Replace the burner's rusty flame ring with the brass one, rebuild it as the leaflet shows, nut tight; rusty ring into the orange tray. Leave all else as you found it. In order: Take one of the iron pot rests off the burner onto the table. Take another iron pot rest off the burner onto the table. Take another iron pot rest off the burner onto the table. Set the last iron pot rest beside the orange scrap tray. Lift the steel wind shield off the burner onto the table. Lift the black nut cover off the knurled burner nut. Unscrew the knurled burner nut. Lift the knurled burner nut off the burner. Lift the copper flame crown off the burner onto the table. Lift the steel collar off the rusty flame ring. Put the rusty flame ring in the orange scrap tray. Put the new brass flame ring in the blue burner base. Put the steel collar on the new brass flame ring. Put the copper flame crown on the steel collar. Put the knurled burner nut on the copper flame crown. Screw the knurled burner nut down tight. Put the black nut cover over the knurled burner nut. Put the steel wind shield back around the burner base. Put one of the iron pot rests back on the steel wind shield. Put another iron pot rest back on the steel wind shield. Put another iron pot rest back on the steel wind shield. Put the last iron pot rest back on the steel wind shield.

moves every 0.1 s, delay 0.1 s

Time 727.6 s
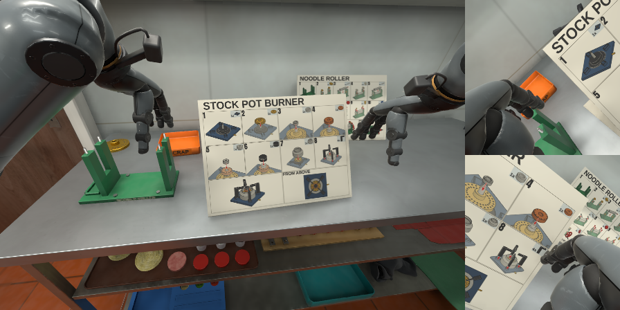C533 R584552340500600499501501600096t517487622i529606624m506607625r482607621e624540246 L461539333500600500498500400096t517513622i529394623m506393625r482393621e393551288 E501532

hold
E490501
E466504
E433508
E402512
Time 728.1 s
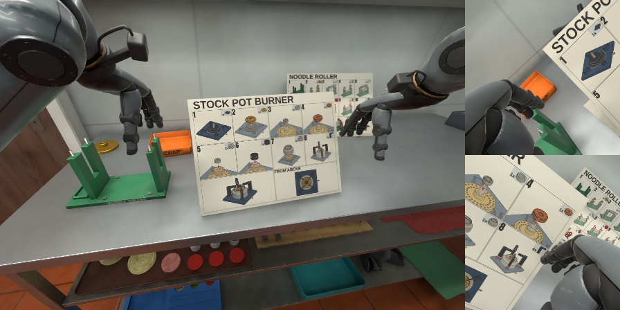C534 R562552353500600499484501599096t517487622i529606624m506607625r482607621e619540267 L443539325500600500515500401096t517513622i529394623m506393625r482393621e384550268 E490533

E381514
E376515
E389513
E416510
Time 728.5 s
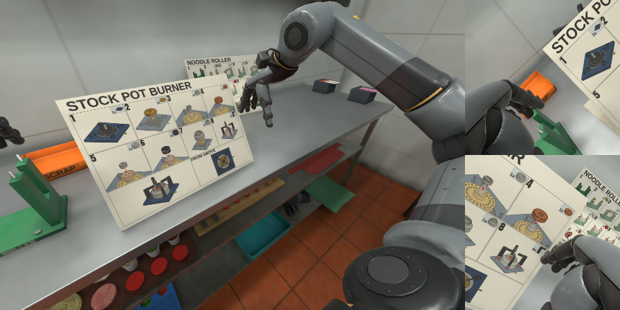C537 R499550368500600499442501581096t517487622i529606624m506607625r482607621e588538317 L404537290500600500558500418096t517513622i529394623m506393625r482393621e377549213 E464536

hold
hold
hold
hold
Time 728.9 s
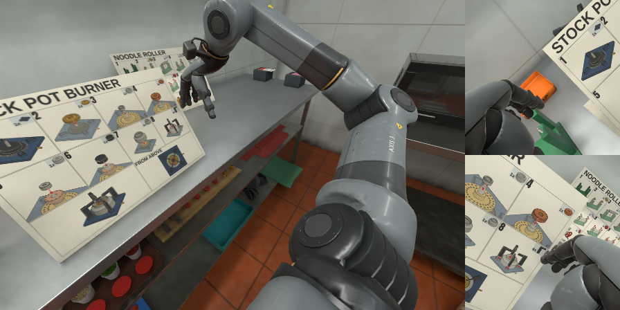C538 R476550366500600499429501570096t517487622i529606624m506607625r482607621e571538330 L395537274500600500570500429096t517513622i529394623m506393625r482393621e381548193 E454537

hold
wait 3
R500497500 L500497500
R500494500e500494500 L500494500e500494500
R500490500e501488499 L500490500e500490499
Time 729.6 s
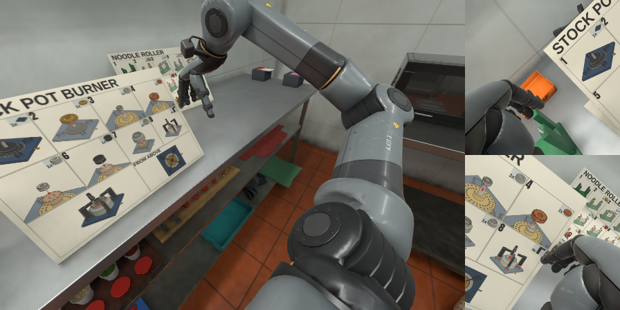C538 R475549366500600499429501570096t517487622i529606624m506607625r482607621e571538331 L395536273500600500571500429096t517513622i529394623m506393625r482393621e381548193 E454537

R500486499e501485499 L500486499e500486499
R500483499e500484500 L500483499e500484500
R500481500e499483501 L500480500e500481501
R500478501e498483502 L500478500e500479502
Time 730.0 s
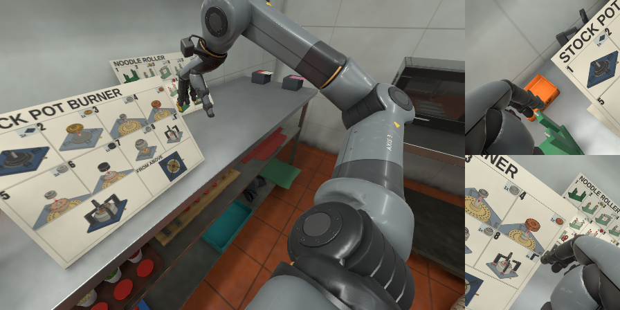C538 R475549366501600499429501570096t517487622i529606624m506607625r482607621e571539331 L395536273500600500571500429096t517513622i529394623m506393625r482393621e381549193 E454537

R500477500e498482502 L501477500e500479502
R500478499e499480501 L501478500e500479501
R500478499e500478500 L500479500e500478500
R500478500e500478500 L500478500e500478499
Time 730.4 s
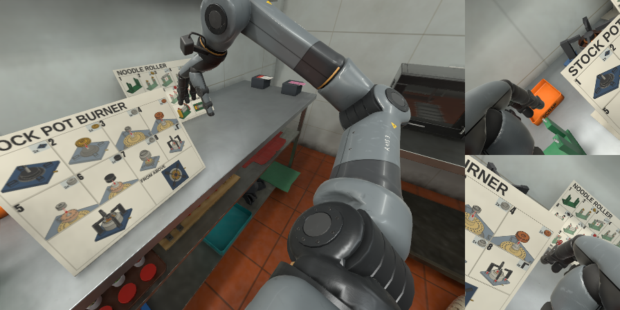C538 R475548366500600499429501570096t517487622i529606624m506607625r482607621e570538331 L395535273500600500571500429096t517513622i529394623m506393625r482393621e381547194 E454537

R500478500e500479500 L500478500e500479500
R500481500e501479499 L500481500e500481499
R500481500e500480500 L500481500e500481499
R500480500e501480500 L500481499e500481499
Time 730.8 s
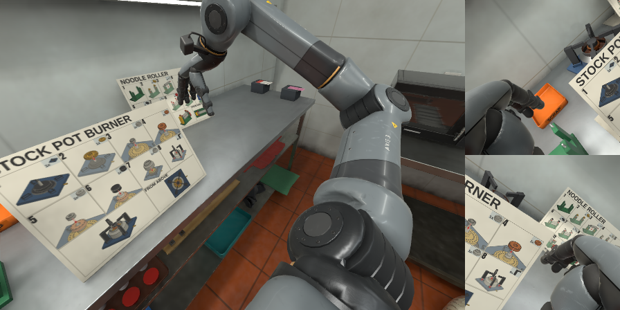C538 R475548366500600499429501570096t517487622i529606624m506607625r482607621e570538331 L395535273500600500571500429096t517513622i529394623m506393625r482393621e381547194 E454537

R500480500e501479499 L500480499e500480499
R500480499e500481500 L500480500e500480500
R500480500e500481500 L500480500e500481501
R500481500e500481500 L500481500e500481500
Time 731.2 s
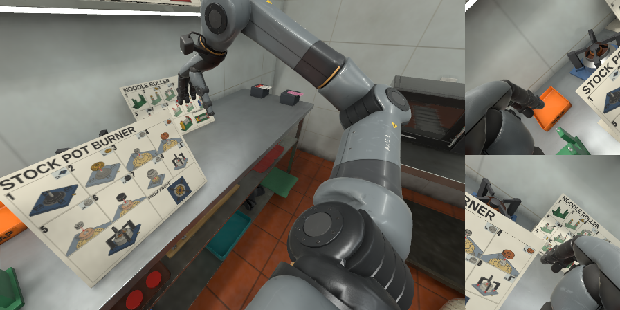C538 R475548366500600499429501570096t517487622i529606624m506607625r482607621e570538331 L395535273500600500571500429096t517513622i529394623m506393625r482393621e381547194 E454537

R500481500e500482500 L500481500e500481500
R500483500e501482500 L500483500e500482500
R501481500e501480500 L500481500e500481500
R500478500e500478500 L500478500e500478500
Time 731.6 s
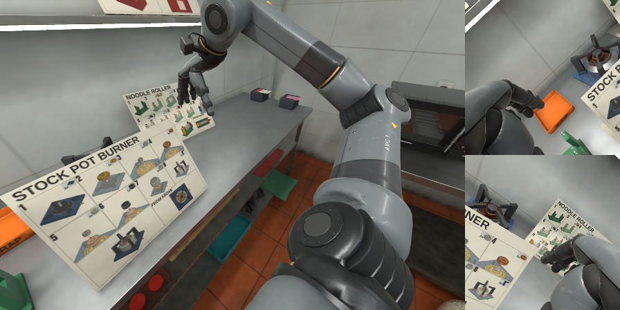C538 R475548366500600499429501570096t517487622i529606624m506607625r482607621e570540331 L395535273500600500571500429096t517513622i529394623m506393625r482393621e381549194 E454537

R500477500e499478500 L500477500e500478500
R500481499e501480499 L500481499e500481500
R500481499e500481500 L500481499e500481500
R500481500e500481500 L500481500e500480500
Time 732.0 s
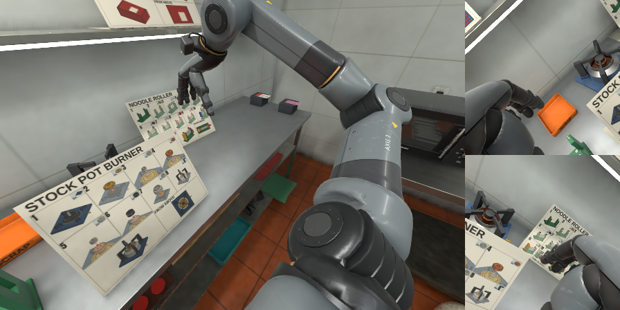C538 R475548366500600499429501570096t517487622i529606624m506607625r482607621e570539331 L395535273500600500571500429096t517513622i529394623m506393625r482393621e381549194 E454537

R500481500e500480500 L500481500e500480500
R500479500e500480500 L500479500e500479500
R500480500e500480500 L500480500e500480500
R500479500e500480500 L500479500e500480500
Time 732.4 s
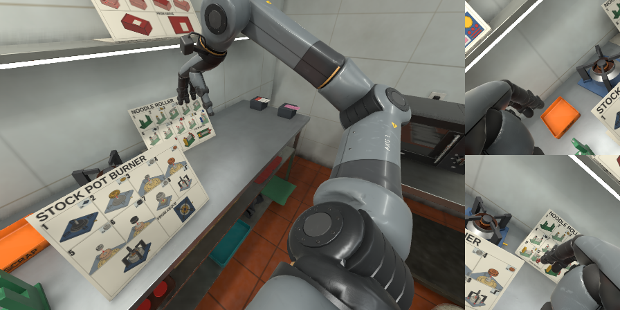C538 R475548366500600499429501570096t517487622i529606623m506607625r482607621e570538331 L395535273500600500571500429096t517513622i529394623m506393625r482393621e381547194 E454537

R500481500e500480500 L501481500e500481500
R500479500e500480500 L500480500e500480500
R500481500e500480500 L500481500e500481500
R500480500e501480500 L500480499e500480500
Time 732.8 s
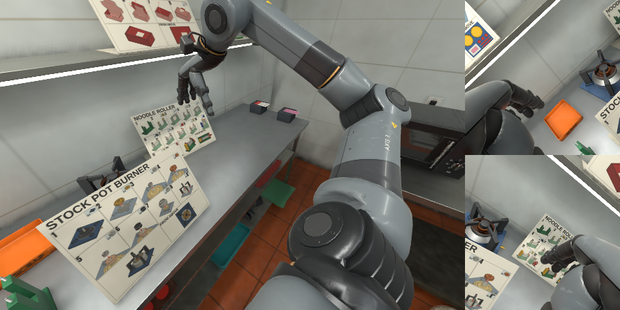C538 R475548366500600499429501570096t517487622i529606623m506607625r482607621e570538331 L395535273500600500571500429096t517513622i529394623m506393625r482393621e381547194 E454537

R500479499e500479500 L500478499e500479500
R500479499e500479500 L500478500e500479500
R501481500e501479499 L500481500e500480499
R500484500e503479498 L500484500e500482498
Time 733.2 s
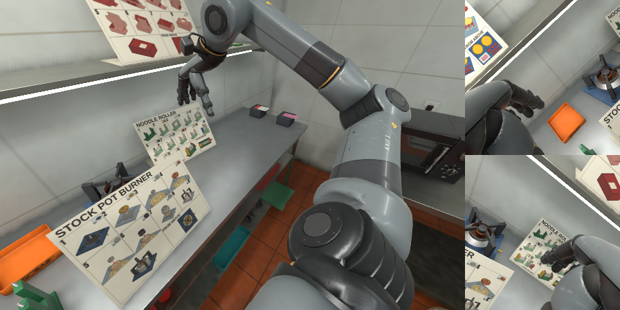C538 R475548366501600499429501570096t517487622i529606623m506607625r482607621e571538331 L395535273500600500571500429096t517513622i529394623m506393625r482393621e381548194 E454537

R500487500e503481498 L500488500e500486497
R500491500e501488499 L500491500e500490499
R500495500e500495500 L500495500e500495500
hold
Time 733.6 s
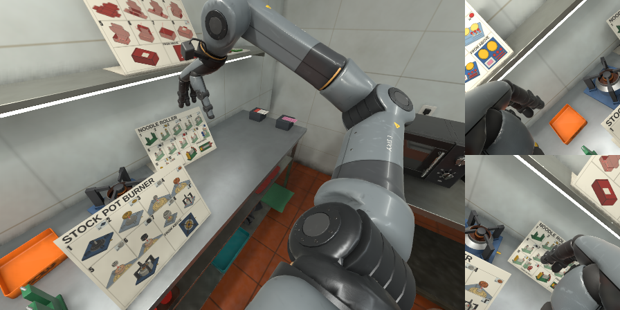C538 R475550366500600499429501570096t517487622i529606623m506607625r482607621e571538331 L395537273500600500571500429096t517513622i529394623m506393625r482393621e381548193 E454537

hold
hold
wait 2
E514503
E541509
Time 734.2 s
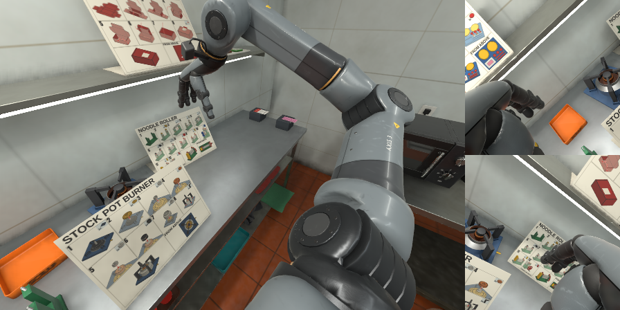C538 R476550366500600499429501570096t517487622i529606623m506607625r482607621e571538330 L395537274500600500570500429096t517513622i529394623m506393625r482393621e381548193 E454537

E575517
E602523
E614525
E607523
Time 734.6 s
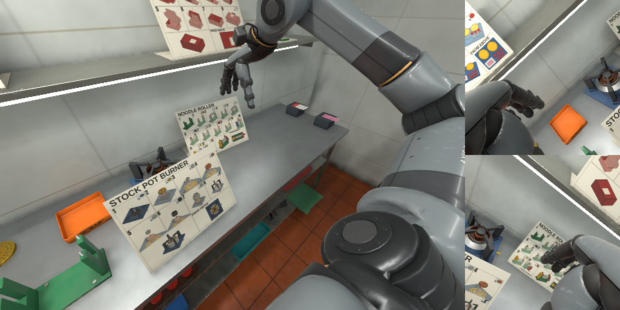C542 R522548367500600499455501589096t517487622i529606623m506607625r482607621e601536302 L416535305500600500544500410096t517513622i529394623m506393625r482393621e377547233 E473541

E581518
hold
hold
hold
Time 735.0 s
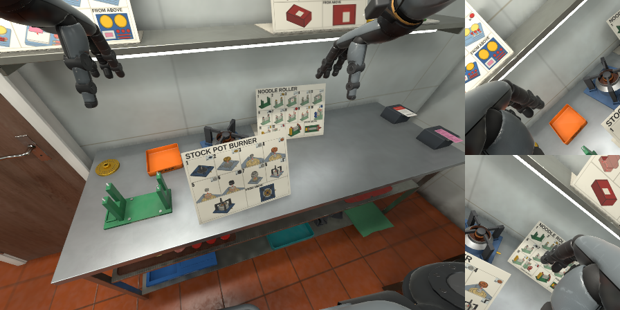C546 R566547353500600499487501599096t517487622i529606623m506607625r482607621e620535266 L446534329500600500512500401096t517513622i529394623m506393625r482393621e386545274 E492546

hold
hold
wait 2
R500498500 L500498500
R500492500e500492500 L500492500e500493500
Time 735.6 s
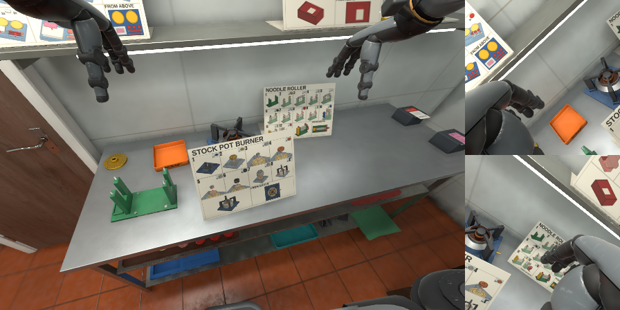C547 R568546352500600499488501599096t517487622i529606623m506607625r482607621e620535264 L447533330500600500511500401096t517513622i529394623m506393625r482393621e386545276 E493546

R500484500e500483499 L500484499e500484499
R500477499e500481501 L500478499e500479500
R500474499e499481503 L500475499e501477501
R500478500e499482502 L500478500e501480501
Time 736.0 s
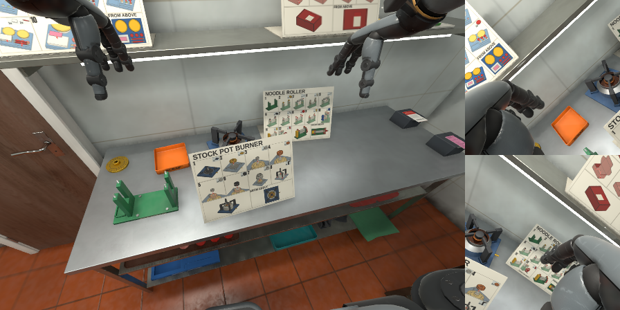C547 R568545352500600499488501599096t517487622i529606623m506607625r482607621e620535265 L447532330500600500511500401096t517513622i529394623m506393625r482393621e387544276 E493546

R500484500e500484500 L500484500e500484500
R500487500e501484499 L500486500e499485500
R499489500e501482496 L500489500e498487498
hold
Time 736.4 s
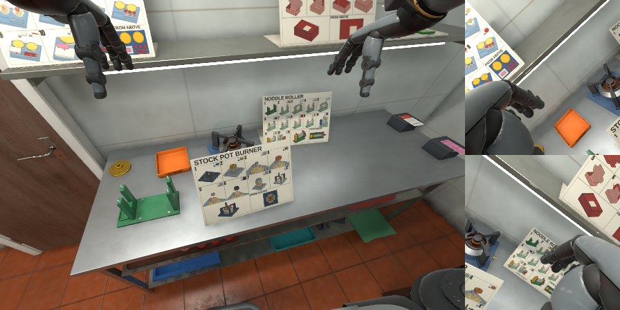C547 R568546352500600499488501599096t517487622i529606623m506607625r482607621e620534264 L447533330500600500511500401096t517513622i529394623m506393625r482393621e386544276 E493546

R500499499
hold
hold
hold
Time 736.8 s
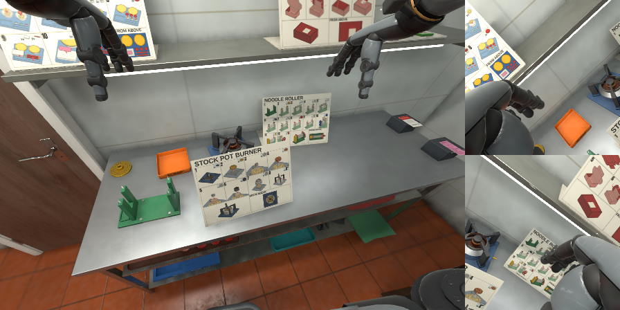C547 R568546352500600499488501599096t517487622i529606623m506607625r482607621e620534264 L447533330500600500511500401096t517513622i529394623m506393625r482393621e386544276 E493546

B500500499
B501500495
B502500489
B504500482
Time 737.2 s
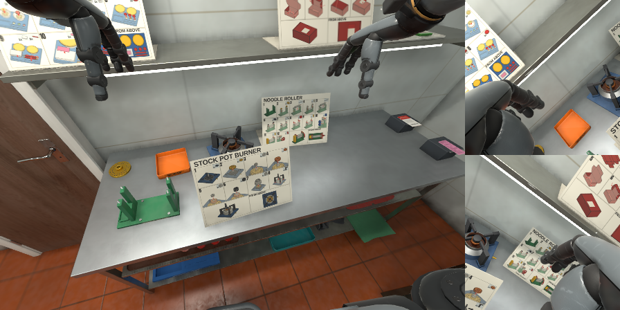C547 R568546352500600499488501599096t517487622i529606623m506607625r482607621e620534265 L447533330500600500511500401096t517513622i529394623m506393625r482393621e386544275 E493546

B505500476
R502501501 B506500470
B508500465
L501500500 B509500460
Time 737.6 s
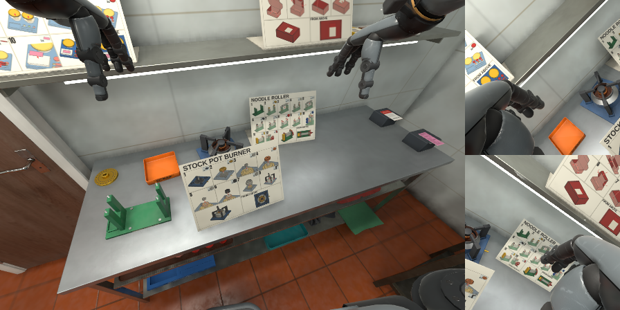C547 R568546352500600499488501599096t517487622i529606623m506607625r482607621e620534264 L447533330500600500511500401096t517513622i529394623m506393625r482393621e386544276 E493546

B510500454
B511499449
R501500500 B512499445
R502500500 L502499501 B513499441
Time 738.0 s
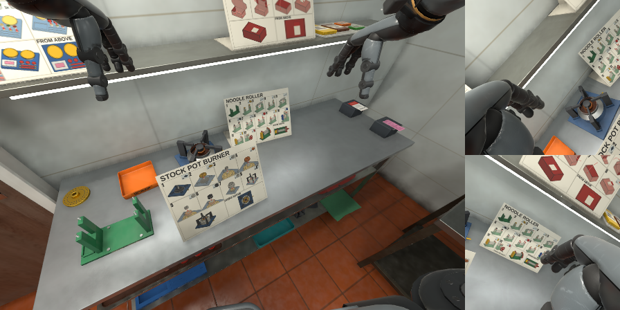C547 R568546352500600499488501599096t517487622i529606623m506607625r482607621e620534265 L448533330500600500511500401096t517513622i529394623m506393625r482393621e385544272 E493546

B514499437
L501500500 B515499433
B515499429
B516499426
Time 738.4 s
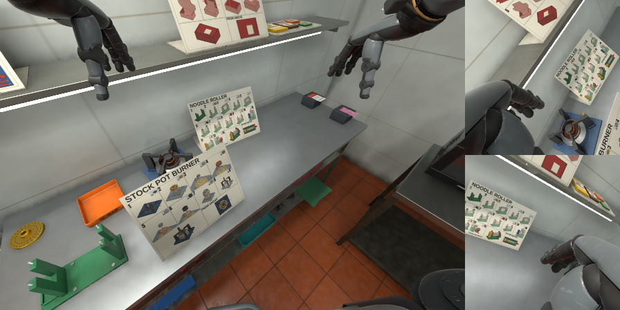C547 R568546352500600499488501599096t517487622i529606623m506607625r482607621e621534263 L448533330500600500511500401096t517513622i529394623m506393625r482393621e387544276 E493546

B517499423
B517499421
R501500500 B517498419
B518498416
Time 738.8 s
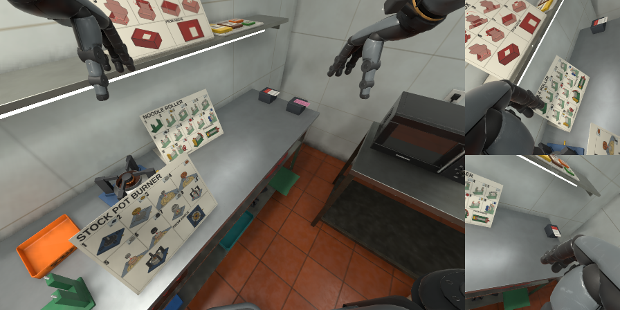C547 R568546351500600499488501599096t517487622i529606623m506607625r482607621e621533263 L448533330500600500511500401096t517513622i529394623m506393625r482393621e387544276 E493546

B518498417
B518498417
B519498416
B519498417
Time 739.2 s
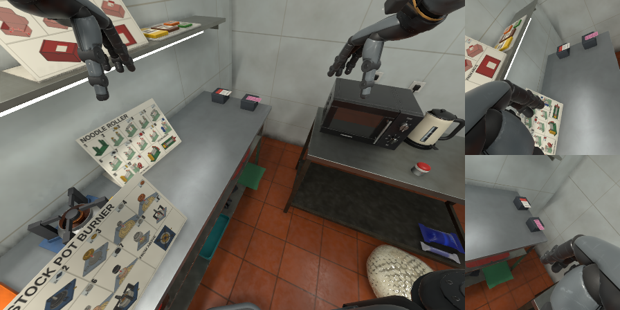C547 R568546352500600499488501599096t517487622i529606623m506607625r482607621e619533266 L448533330500600500511500401096t517513622i529394623m506393625r482393621e385544271 E493546

B518498417
B517498419
B517498421
L501499498 B517498423
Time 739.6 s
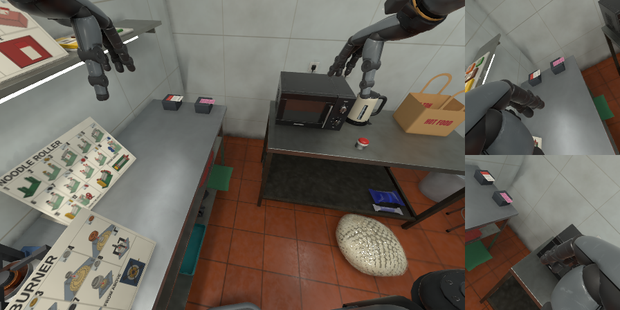C547 R568546351500600499488501599096t517487622i529606623m506607625r482607621e621533263 L448533330500600500511500401096t517513622i529394623m506393625r482393621e386544276 E493546

B517498425
B516498427
B515498431
B514498434
